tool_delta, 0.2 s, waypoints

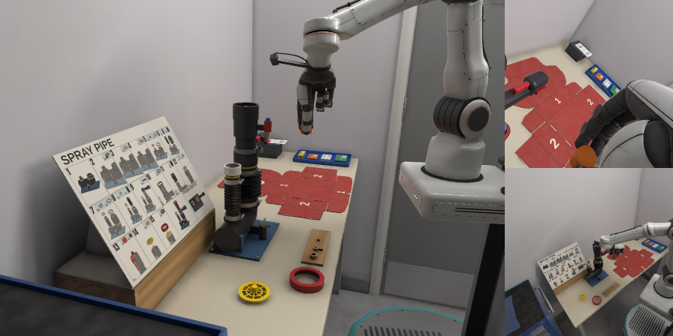R 161 251 1144, 2 100 5, 9 -5 99, 20, tips 22 45 176, 33 86 178, 9 87 177, -14 61 80, -31 59 72. Base. Camera 586, 0 32 95, 100 -1 0

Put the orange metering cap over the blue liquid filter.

R580473432499499506486t505535486i497481493m499484493r500500500l501500500 B500499500
